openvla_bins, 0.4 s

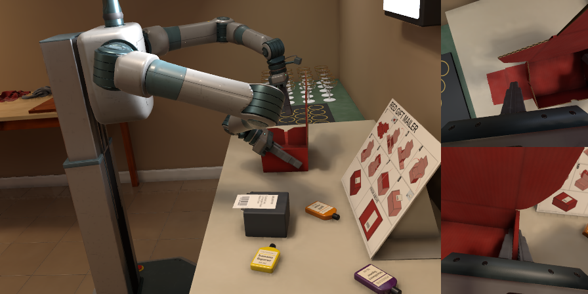R 267 55 1461, 84 53 6, -17 37 -91, 9. L 275 -141 1699, 28 91 31, -24 38 -89, 0. Base. Camera 632, -11 -93 -36

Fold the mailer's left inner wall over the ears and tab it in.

128 128 128 128 128 128 13 138 141 193 133 126 147 0 128 128 128
